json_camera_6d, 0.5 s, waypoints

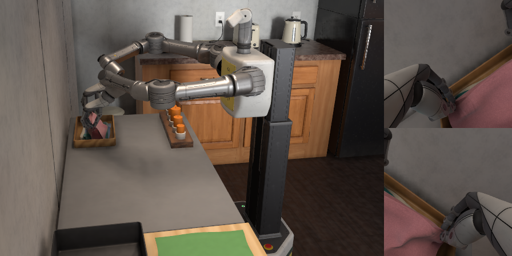R -506 -88 2210, -11 93 36, -97 -2 -24, 0, tips 17 41 134, 24 56 133, 6 55 131, -11 73 131. L -461 -12 2032, -11 93 36, 97 2 23, 0, tips 17 -44 134, 24 -54 132, 6 -54 131, -11 -73 131. Base. Camera 853, 3 -93 -38
{"right": {"position": [-0.506, -0.088, 2.210], "rotation": [0.212, 0.375, -0.902, -0.971, -0.020, -0.237], "gripper": 0.000, "thumb": [0.017, 0.041, 0.134], "index": [0.024, 0.056, 0.133], "middle": [0.006, 0.055, 0.131], "ring": [-0.011, 0.073, 0.131]}, "left": {"position": [-0.461, -0.012, 2.032], "rotation": [-0.210, -0.375, 0.903, 0.972, 0.021, 0.235], "gripper": 0.000, "thumb": [0.017, -0.044, 0.134], "index": [0.024, -0.054, 0.132], "middle": [0.006, -0.054, 0.131], "ring": [-0.011, -0.073, 0.131]}, "base": [0.000, 0.000, 0.000]}

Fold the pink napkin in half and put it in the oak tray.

{"right": {"position": [-0.526, -0.073, 2.210], "rotation": [0.213, 0.372, -0.903, -0.969, -0.033, -0.243], "gripper": 0.000, "thumb": [0.019, 0.049, 0.132], "index": [0.023, 0.051, 0.131], "middle": [0.006, 0.052, 0.130], "ring": [-0.011, 0.073, 0.131]}, "left": {"position": [-0.482, 0.004, 2.034], "rotation": [-0.218, -0.371, 0.903, 0.968, 0.033, 0.247], "gripper": 0.000, "thumb": [0.018, -0.049, 0.132], "index": [0.024, -0.052, 0.132], "middle": [0.006, -0.052, 0.130], "ring": [-0.011, -0.073, 0.131]}, "base": [0.000, 0.000, 0.000]}
